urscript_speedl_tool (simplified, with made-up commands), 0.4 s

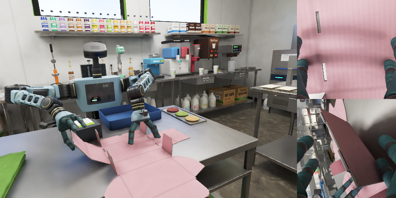R -288 288 621, 69 44 -57, -34 90 28, 85, tips 19 -51 131, 19 50 131, -19 52 131, -19 -50 131. L -37 368 741, 14 93 -34, -92 0 -39, 112, tips 19 66 131, 19 -67 131, -19 -66 132, -19 65 131. Base. Camera 390, -1 24 97, 100 5 0

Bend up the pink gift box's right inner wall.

right: speedl(in_tool([-0.084, -0.084, -0.002, 0.00, 0.00, 0.00]), a=5)
right: rq_move(61)
right: set_thumb([0.000, 0.000, 0.000])
right: set_index([0.000, 0.000, 0.000])
right: set_middle([0.000, -0.004, -0.001])
right: set_ring([0.000, 0.000, 0.000])
left: speedl(in_tool([0.000, 0.000, 0.000, 0.00, 0.00, 0.00]), a=5)
left: rq_move(0)
left: set_thumb([0.000, 0.000, 0.000])
left: set_index([0.000, 0.000, 0.000])
left: set_middle([0.000, 0.000, 0.000])
left: set_ring([0.000, 0.000, 0.000])
set_base([0.000, 0.000, 0.000])
